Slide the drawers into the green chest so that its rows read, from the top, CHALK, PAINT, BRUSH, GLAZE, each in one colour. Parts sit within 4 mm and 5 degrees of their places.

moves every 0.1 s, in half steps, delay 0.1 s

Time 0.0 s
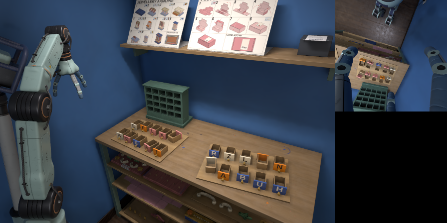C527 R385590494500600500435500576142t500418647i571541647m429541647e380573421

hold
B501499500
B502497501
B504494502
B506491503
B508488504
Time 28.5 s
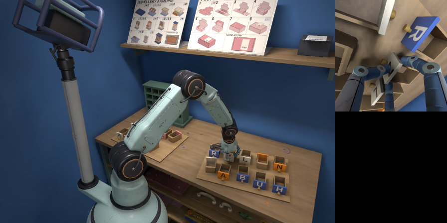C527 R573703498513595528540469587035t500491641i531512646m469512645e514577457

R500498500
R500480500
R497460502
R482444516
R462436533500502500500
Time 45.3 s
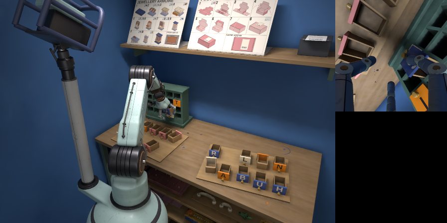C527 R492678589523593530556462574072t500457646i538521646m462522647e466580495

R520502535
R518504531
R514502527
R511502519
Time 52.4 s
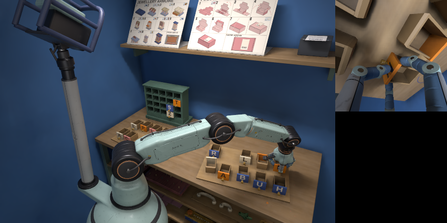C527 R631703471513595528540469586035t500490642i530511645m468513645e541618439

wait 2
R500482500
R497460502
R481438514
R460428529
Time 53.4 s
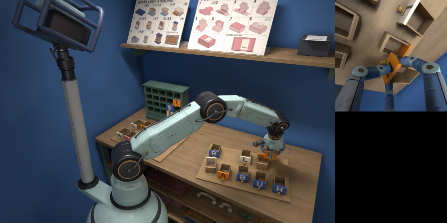C527 R615686482515595528541468586035t500490642i530511645m468513645e528589447

R399480571500504503500m522494493
R398482574
R398484574500502500500
R399484571500504500500
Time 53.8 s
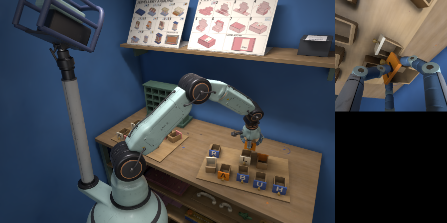C527 R593681498515595527543469585035t500490642i530511645m468513645e514575454

R399482571501504502500i478496493
R398482574500504503500
R398484574
R400484573500502500500m522495493
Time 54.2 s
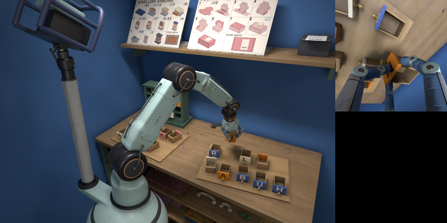C527 R571678514516595527546469583035t500490642i530511645m468513645e501567460

R399482571500504500500
R399482571501504502500
R400484573
R398484574501502502500
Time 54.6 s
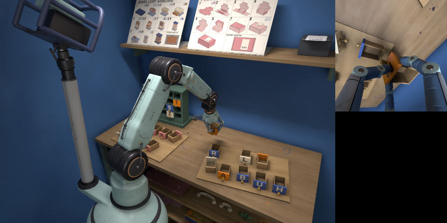C527 R549674530517595526548469582035t500490642i530512645m468513645e489562464

R395482574500504500500
R397484572500504500500
R399484571501504502500
R397484572501504502500
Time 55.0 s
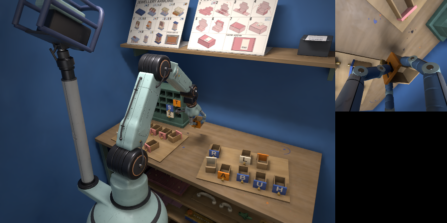C527 R527671546518595525550469581035t500490642i530512645m468513645e479561470

R399484571
R398484574501504502500
R398484574
R398484574500504500500
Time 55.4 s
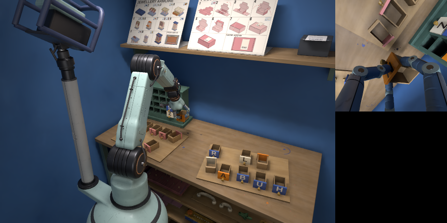C527 R505667561518595525553469579035t500490642i530512645m468513645e470563476

R403484578
R408484584501502502500
R429486586501502502500
R456490582501502502500
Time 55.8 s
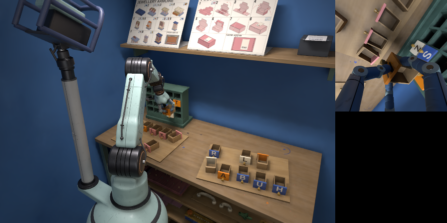C527 R485663579519595524554469578035t500490642i530512645m468513645e462570487

R487496564m522496493
R508498539
R510500517502500499500
Ri477496492
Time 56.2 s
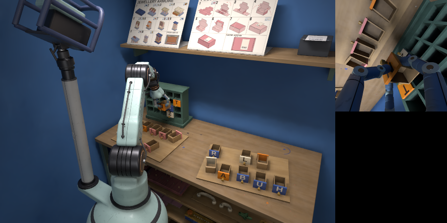C527 R482662591519595524555469578035t500491641i530512645m468513645e462578494

R500500500
hold
R504500502
R509500509503502500500
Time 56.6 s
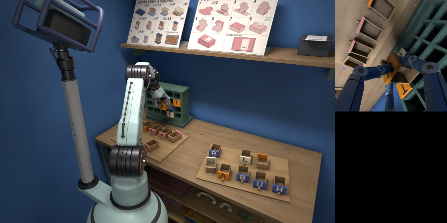C527 R482662591519595525555469577035t500491641i530512645m468513645e462578494

R515500517504502499500
R519500526
R520500530
R521500532
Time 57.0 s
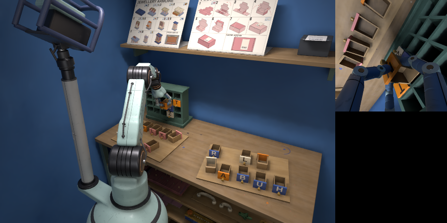C527 R486662595520594526556467576035t500491641i530512645m468513645e463582497

R522500534
R520500528
R514500519
R507500510
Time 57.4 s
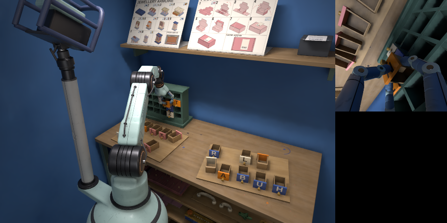C527 R490662602520595526556467576035t500491641i530512645m468513645e465589501

R502500503
hold
hold
Rt500502499i482497495m516495496
Rt500501500i494499499m506499499
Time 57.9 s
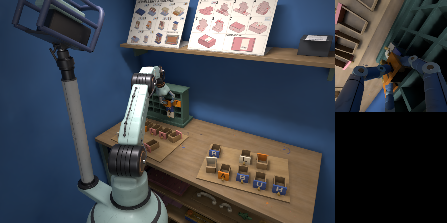C527 R490662603520594526556467576035t500491641i530512645m468513645e465590502

Rt500499500i501501500m499501500
Rt500497500i503502500m498502500
Rt500495500i504502500m496502500
Rt500472504i513511500m487510500
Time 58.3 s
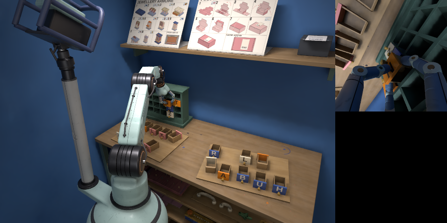C527 R490662603520594526556467576041t500488642i533513646m465515646e465590502

Rt500472504i511511500m489510500
Rt500476503i505508500m495507500
Rt500489501i497501500m503501500
Rt500495501m506498501
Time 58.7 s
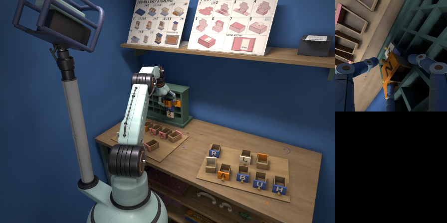C527 R490662603520594526556467576075t500459646i541523646m457523646e465590502

R499500498
R495500489m503499500
R488500479t500499500
R480498470
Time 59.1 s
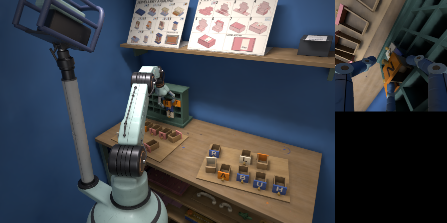C527 R489663600520594526555467576071t500457647i538521646m462521647e465587500

R480500465
R491504464503502500500
R509510464504502499500
R525514467503502498500
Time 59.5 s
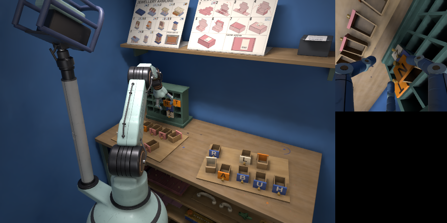C527 R487664593521594528556465575071t500457646i538521646m462521646e464578494

R535514477503502498500
R534508503503502498500
R528498524
R523498535i500501500
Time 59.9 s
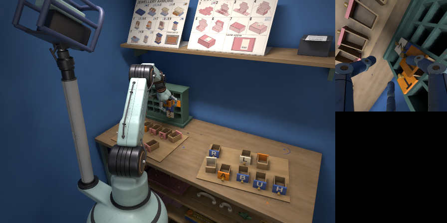C527 R494665593522593530556463574071t500456646i538521646m462521646e467578493

R520502535
R514502527
R509500516
R505500506
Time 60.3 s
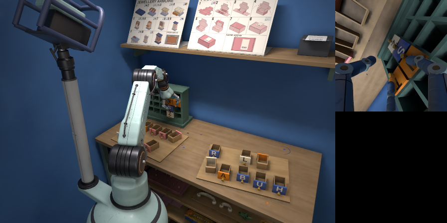C527 R497665598522593530556463574070t500456646i537519646m462522646e468584497

hold
Ri500504501
Ri501505501
R499502498i501506501
R488502484i501507501
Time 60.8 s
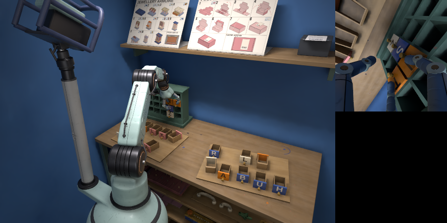C527 R498665598522593530556462574070t500456646i537518647m462522646e468584497

R473504466
R443518445498502501500i500501500
R416536432495502504500i500498499
R401556438495500504500
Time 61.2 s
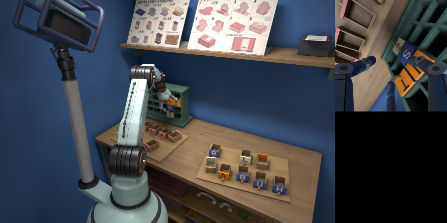C527 R489668589522593529557463574072t500457646i538524647m462522646e463575491

R399570450494500505500
R405576458494502505500i500499500
R418574466495502504500
R448560479497500502500
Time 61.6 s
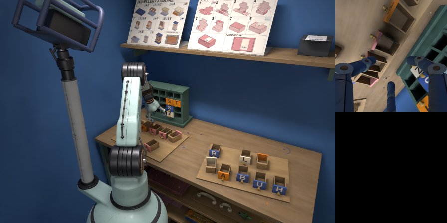C527 R468683579520595526558467574071t500456646i538522646m462522646e455575492

R477544489497500502500
R495524496
R499508498
hold
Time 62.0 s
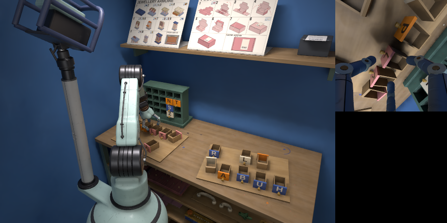C527 R463691577519595524559469575071t500456646i538522646m462522646e454577494

hold
R499518498
R498536497
R498546497
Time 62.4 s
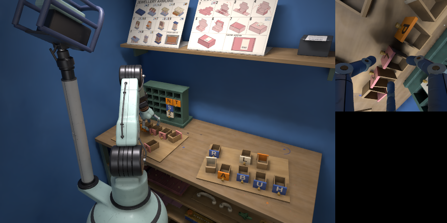C527 R462694576519595524559469575071t500456646i538522646m462522646e454579495

R500546500
R500538500
R500526500
R500512500
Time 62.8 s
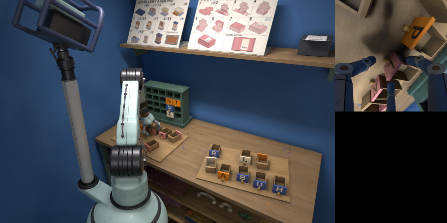C527 R462702576519595524559469575071t500456646i538522646m462522646e454583499

hold
hold
Rt500512500i490494500m510494500
hold
Rt500512500i490494500m510494500
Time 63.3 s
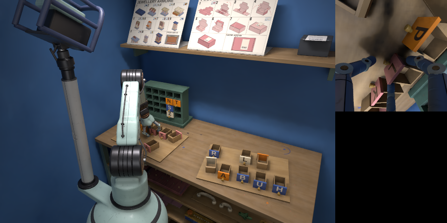C527 R462703576519595524559469575062t500462647i534520647m466519647e454584499

Rt500512500i501501500m500501500
Rt500512500
Rt500512500
Rt500512500
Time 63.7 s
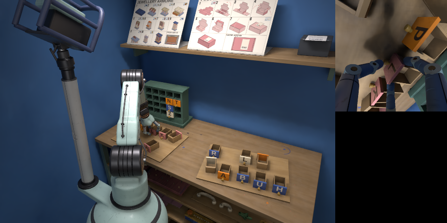C527 R462703576519595524559469575050t500477647i534519647m467519647e454584499

Rt500507500i498499500m502499500
Rt500501498i492496498m507496498
Rt500504496i485492496m515492496
Rt500509493i478488492m521488492
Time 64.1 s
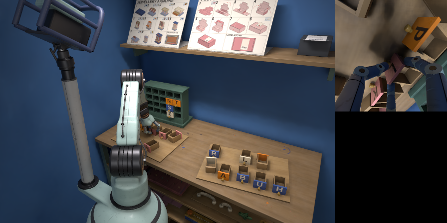C527 R462703576519595524559469575043t500485646i532518647m468517646e454584499

Rm522490492
hold
Rm521494493
Ri479494493
hold
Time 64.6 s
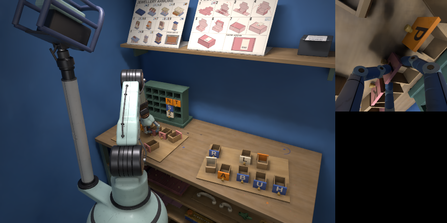C527 R462703576519595524559469575035t500491642i531512646m469512645e454584499

Rt500503499
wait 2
R500480500t500503498m521495493
R501454502
R508418504
R515390507500498500500
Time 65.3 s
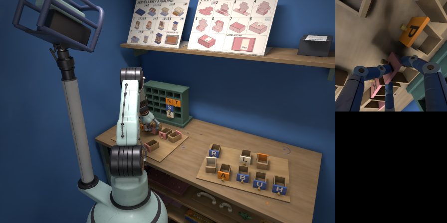C527 R463694576519595524559469575035t500491641i531512646m469512645e454578495

R527376510500496500500i479495493
R538374515500496500500
R545378521500494500500
R550384528499494498500
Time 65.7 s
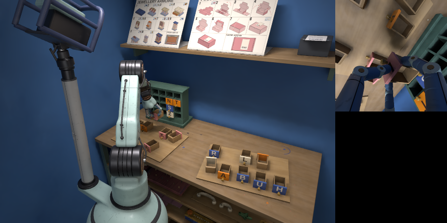C527 R470667579518595525556469577035t500491641i531512646m469512645e457569486

R554400540499496498500
R554424550500496500500
R542460548t500502499
R529486536i478495493
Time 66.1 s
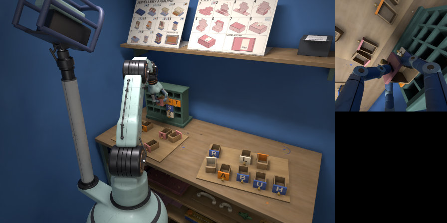C527 R481650589517595525554470579035t500491641i531512646m469512645e462572489

R514500519
hold
R500500500502500499500
hold
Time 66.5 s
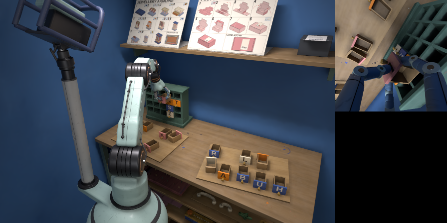C527 R483650591517595525554469579035t500491641i531512646m469512645e462574491

R500498500502500499500
R501498502505498496500m522496493
R504498505506498495500
R506498508505500496500
